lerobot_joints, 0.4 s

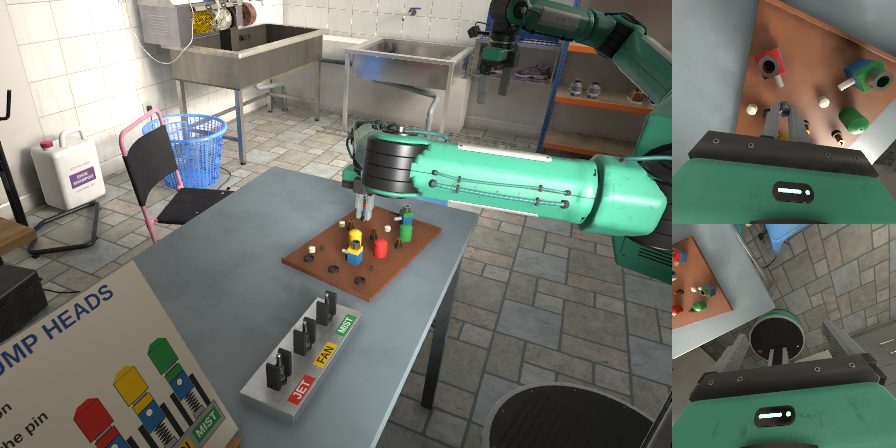R joints 113 39 -90 101 -70 100 -116, 549 -172 317, 0 0 -100, 0 -100 0, 110. L joints 93 30 -105 80 95 -76 -25, 681 175 46, 0 -1 -100, -96 -28 0, 14. Torso joints 550. Camera 30 1045 642, 56 -66 -50, -75 -66 3
{"right_j1.pos": 112.9, "right_j2.pos": 39.5, "right_j3.pos": -90.3, "right_j4.pos": 101.4, "right_j5.pos": -69.7, "right_j6.pos": 100.2, "right_j7.pos": -116.2, "right_grip.pos": 100, "left_j1.pos": 92.8, "left_j2.pos": 30.4, "left_j3.pos": -105.4, "left_j4.pos": 80.3, "left_j5.pos": 94.9, "left_j6.pos": -76.2, "left_j7.pos": -24.8, "left_grip.pos": 13, "t1.pos": 549.7}

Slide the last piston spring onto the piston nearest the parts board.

{"right_j1.pos": 112.9, "right_j2.pos": 39.5, "right_j3.pos": -90.3, "right_j4.pos": 101.5, "right_j5.pos": -69.8, "right_j6.pos": 100.2, "right_j7.pos": -116.2, "right_grip.pos": 100, "left_j1.pos": 98.3, "left_j2.pos": 39.1, "left_j3.pos": -104.3, "left_j4.pos": 88.6, "left_j5.pos": 96.8, "left_j6.pos": -80.8, "left_j7.pos": -25.6, "left_grip.pos": 10, "t1.pos": 550.6}
